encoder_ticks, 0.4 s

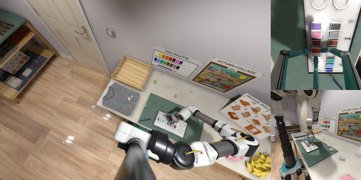R joints 73 62 -120 112 -115 46 91, 309 -229 840, 0 14 -99, -85 51 7, 26, tips 0 -23 199, 19 11 199, -12 7 197. Torso joints 539. Base. Camera 25 12 2038, 33 15 -93, 40 -92 -1
2876,2752,681,3324,738,2573,3084,26,0,-23,199,19,11,199,-12,7,197,539,0,0,2048

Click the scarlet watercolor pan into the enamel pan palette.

2868,2745,679,3314,737,2565,3073,11,0,-20,198,16,6,198,-12,7,197,539,0,0,2048
